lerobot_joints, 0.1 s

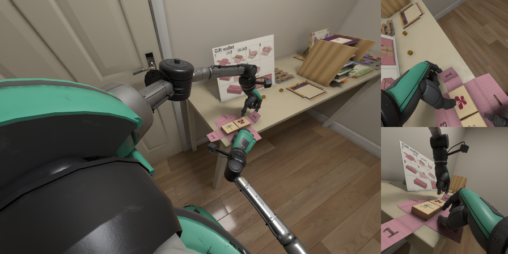R joints 35 3 -76 81 -54 -55 112, 497 184 24, 61 43 -66, 76 -9 64, 6, tips 15 32 124, 16 62 125, 6 44 75, -9 40 66, -22 39 60. L joints 85 29 -95 45 104 -59 -5, 635 204 45, -37 -7 -93, -88 36 32, 49, tips 17 -3 124, 15 -90 125, 6 -44 74, -10 -40 66, -22 -39 60. Torso joints 264. Base. Head 45 45. Camera 101 57 514, 43 50 -75, 70 -71 -7
{"right_j1.pos": 34.6, "right_j2.pos": 3.0, "right_j3.pos": -75.9, "right_j4.pos": 80.7, "right_j5.pos": -54.2, "right_j6.pos": -54.5, "right_j7.pos": 112.0, "right_grip.pos": 6, "right_thumb_x.pos": 15.1, "right_thumb_y.pos": 31.7, "right_thumb_z.pos": 124.2, "right_index_x.pos": 15.6, "right_index_y.pos": 61.7, "right_index_z.pos": 125.5, "right_middle_x.pos": 6.3, "right_middle_y.pos": 43.8, "right_middle_z.pos": 74.5, "right_ring_x.pos": -9.5, "right_ring_y.pos": 40.0, "right_ring_z.pos": 66.4, "right_little_x.pos": -21.5, "right_little_y.pos": 38.7, "right_little_z.pos": 60.1, "left_j1.pos": 85.4, "left_j2.pos": 28.6, "left_j3.pos": -94.7, "left_j4.pos": 45.1, "left_j5.pos": 103.6, "left_j6.pos": -59.1, "left_j7.pos": -5.0, "left_grip.pos": 51, "left_thumb_x.pos": 16.9, "left_thumb_y.pos": -3.1, "left_thumb_z.pos": 124.2, "left_index_x.pos": 14.8, "left_index_y.pos": -90.3, "left_index_z.pos": 125.4, "left_middle_x.pos": 6.1, "left_middle_y.pos": -43.7, "left_middle_z.pos": 74.1, "left_ring_x.pos": -10.1, "left_ring_y.pos": -40.3, "left_ring_z.pos": 66.0, "left_little_x.pos": -21.5, "left_little_y.pos": -39.2, "left_little_z.pos": 59.6, "t1.pos": 263.7, "forward.pos": 0.0, "left.pos": 0.0, "turn_left.pos": 0.0, "pan.pos": 44.7, "tilt.pos": 44.8}

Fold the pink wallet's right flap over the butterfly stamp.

{"right_j1.pos": 34.6, "right_j2.pos": 2.9, "right_j3.pos": -76.1, "right_j4.pos": 79.9, "right_j5.pos": -54.2, "right_j6.pos": -54.3, "right_j7.pos": 112.3, "right_grip.pos": 23, "right_thumb_x.pos": 12.1, "right_thumb_y.pos": 16.1, "right_thumb_z.pos": 126.1, "right_index_x.pos": 15.5, "right_index_y.pos": 62.2, "right_index_z.pos": 125.6, "right_middle_x.pos": 6.3, "right_middle_y.pos": 43.9, "right_middle_z.pos": 74.6, "right_ring_x.pos": -9.5, "right_ring_y.pos": 40.1, "right_ring_z.pos": 66.5, "right_little_x.pos": -21.4, "right_little_y.pos": 38.6, "right_little_z.pos": 60.1, "left_j1.pos": 87.0, "left_j2.pos": 32.1, "left_j3.pos": -95.1, "left_j4.pos": 50.9, "left_j5.pos": 102.4, "left_j6.pos": -60.1, "left_j7.pos": -2.5, "left_grip.pos": 51, "left_thumb_x.pos": 15.3, "left_thumb_y.pos": -3.1, "left_thumb_z.pos": 124.2, "left_index_x.pos": 14.8, "left_index_y.pos": -90.0, "left_index_z.pos": 125.5, "left_middle_x.pos": 6.1, "left_middle_y.pos": -43.7, "left_middle_z.pos": 74.2, "left_ring_x.pos": -10.1, "left_ring_y.pos": -40.2, "left_ring_z.pos": 66.0, "left_little_x.pos": -21.3, "left_little_y.pos": -39.2, "left_little_z.pos": 59.7, "t1.pos": 263.5, "forward.pos": 0.0, "left.pos": 0.2, "turn_left.pos": 0.0, "pan.pos": 44.6, "tilt.pos": 44.8}
